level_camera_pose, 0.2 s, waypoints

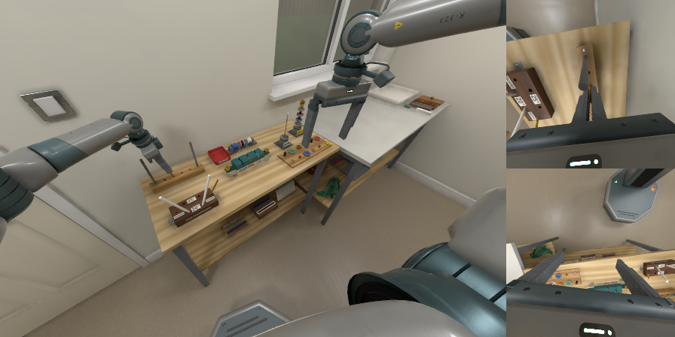R 225 302 442, 0 100 0, -95 0 -33, 128. L -382 537 541, 15 98 12, -58 -1 82, 6. Camera 626, 0 70 71, 100 0 0
R556575361500600500405500467128 L404634385515598512442499582006

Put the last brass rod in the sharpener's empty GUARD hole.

R556576361500600500405500468128 L404628385514598512442499582000
